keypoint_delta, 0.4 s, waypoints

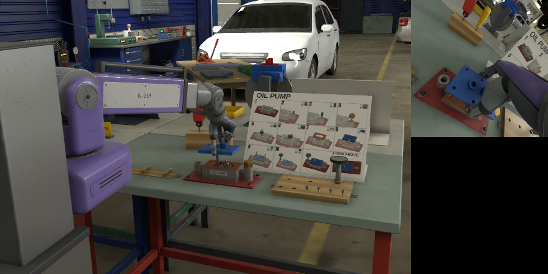R 33 450 1493, -1 100 0, 39 1 92, 75, tips 15 4 123, 24 94 122, 6 93 123, -8 28 64, -17 31 56. Base. Camera 563, -1 27 96, 100 3 0

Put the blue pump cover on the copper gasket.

R510504496507500515497499488t502532496i499487502m500484498r500500500l500500500 B499500500
